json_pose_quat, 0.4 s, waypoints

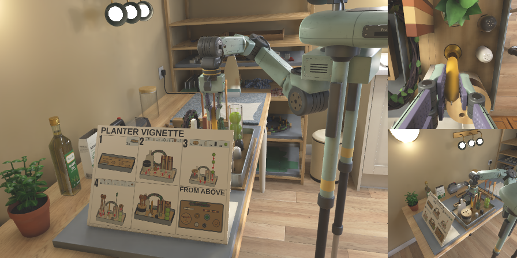R 509 196 228, 0 0 -100, -94 -34 0, 16. Base. Camera -116 1152 625, 56 -74 -37, -81 -58 -7
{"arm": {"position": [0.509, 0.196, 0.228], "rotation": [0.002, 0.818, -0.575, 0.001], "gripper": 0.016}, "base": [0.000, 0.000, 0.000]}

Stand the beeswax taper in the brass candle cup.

{"arm": {"position": [0.509, 0.196, 0.220], "rotation": [0.000, 0.821, -0.571, -0.001], "gripper": 0.007}}
